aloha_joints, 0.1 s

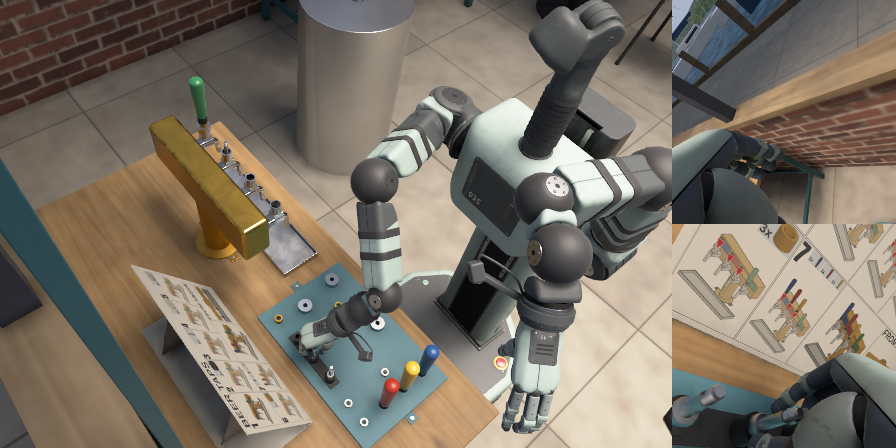R joints 102 -13 41 78 61 10 33, 545 -37 47, 0 0 -100, 87 -50 0, 11, tips 13 23 105, 13 56 106, 5 36 62, -8 34 55. L joints 166 4 16 71 73 -48 -13, 498 303 542, 1 0 -100, -66 -75 0, 81, tips 13 10 103, 18 -89 104, 3 -89 105, -11 -90 102. Torso joints 691. Base. Camera 862 337 1237, -39 -43 -81, -80 60 7
[2.897, 0.072, 0.282, 1.247, 1.268, -0.833, -0.219, 1.00, 0.013, 0.010, 0.103, 0.018, -0.089, 0.104, 0.003, -0.089, 0.105, -0.011, -0.090, 0.102, 1.786, -0.223, 0.721, 1.366, 1.073, 0.175, 0.579, 0.13, 0.013, 0.023, 0.105, 0.013, 0.056, 0.106, 0.005, 0.036, 0.062, -0.008, 0.034, 0.055, 0.691, 0.000, 0.000, 0.000]

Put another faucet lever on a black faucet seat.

[2.897, 0.072, 0.282, 1.247, 1.268, -0.833, -0.219, 1.00, 0.013, 0.010, 0.103, 0.018, -0.089, 0.104, 0.003, -0.089, 0.105, -0.011, -0.090, 0.102, 1.786, -0.223, 0.720, 1.368, 1.073, 0.176, 0.580, 0.14, 0.013, 0.023, 0.105, 0.013, 0.056, 0.106, 0.005, 0.037, 0.063, -0.008, 0.034, 0.056, 0.691, 0.000, 0.000, 0.000]
